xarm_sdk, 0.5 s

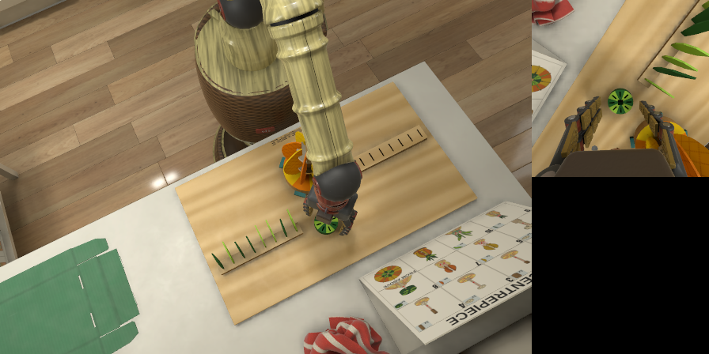R 556 124 71, 1 -1 -100, -53 -85 0, 77. Camera 780 29 1028, -34 -4 -94, 12 99 -8
arm.set_servo_cartesian([556.0, 124.0, 70.6, 180.0, -0.7, -32.1])
arm.set_gripper_position(495)

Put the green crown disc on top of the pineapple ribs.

arm.set_servo_cartesian([555.1, 124.2, 38.5, 180.1, -0.2, -31.6])
